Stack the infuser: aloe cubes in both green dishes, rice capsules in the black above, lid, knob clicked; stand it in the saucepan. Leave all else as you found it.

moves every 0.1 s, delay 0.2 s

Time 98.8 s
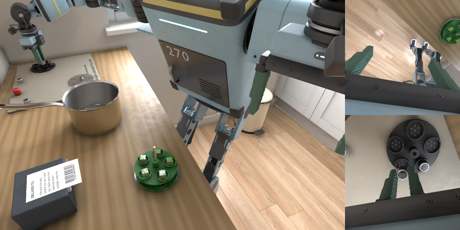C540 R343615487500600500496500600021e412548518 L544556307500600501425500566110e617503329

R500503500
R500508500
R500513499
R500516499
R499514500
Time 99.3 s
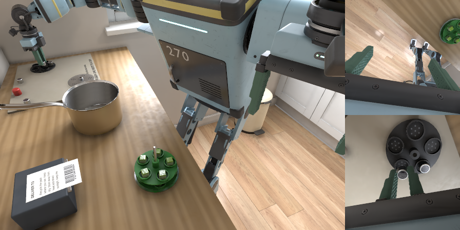C540 R343617487500600500496500600021e412548518 L544556307500600501425500566110e617503329

R499509500500500501510
R500504500500500500509
R500501501500500500500
hold
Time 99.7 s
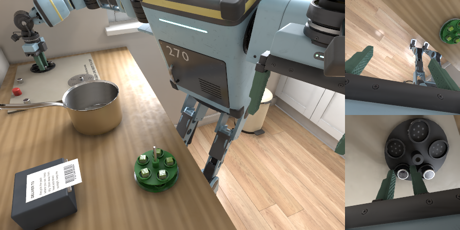C540 R343622487500600500496500600031e411549517 L544556307500600501425500566110e617503329

R500500500
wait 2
R500494500
R502487499
R509481493
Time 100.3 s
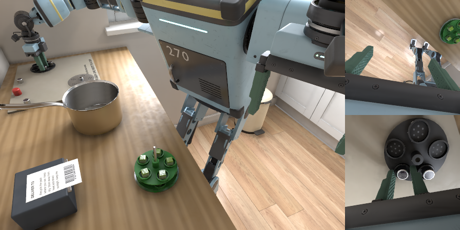C540 R343622487500600500496500600030e411549517 L544556307500600501425500566110e617503329

R518479484
R528487475
R535496469500500500508
R539501467
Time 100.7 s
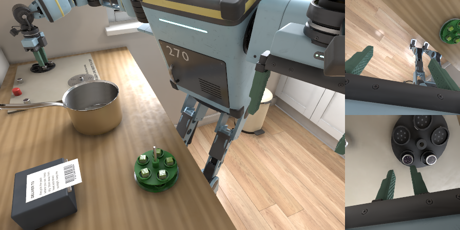C540 R349614482500600500496500600030e414548520 L544556307500600501425500566110e617503329

R539501467
R539501467
R539501466
R538501466
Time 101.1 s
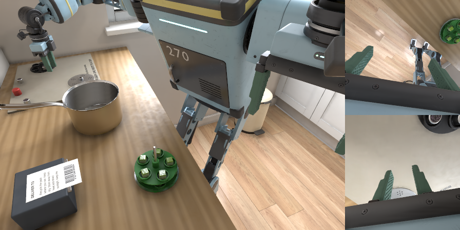C540 R366614467499600500496500600038e417546523 L544556307500600501425500566110e617503329

R538500467
R539500467
R539501467
R535501470
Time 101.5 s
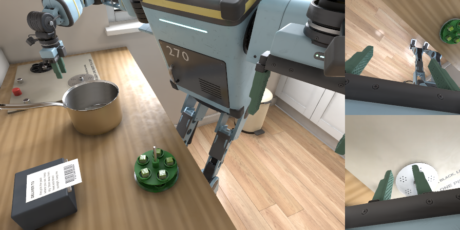C540 R383614452500600500496500600038e415546521 L544556307500600501425500566110e617503329

R530500474
R522500481
R513500488
R506500495
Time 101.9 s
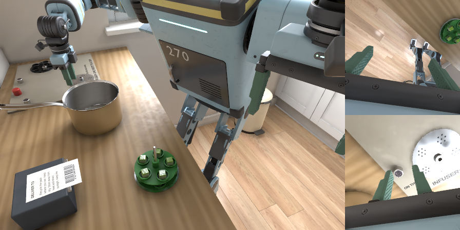C540 R396615441500600500496500600038e410549516 L544556306500600501425500566110e617503329

R502501499
hold
R500500500
R500500500500500500497
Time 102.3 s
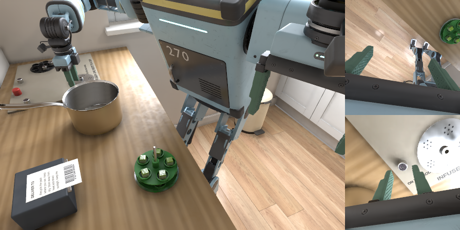C540 R400615438500600500496500600038e409550513 L544556307500600501425500566110e617503329

R500503500500500500496
R500508500
R500514500500500500497
R500517500
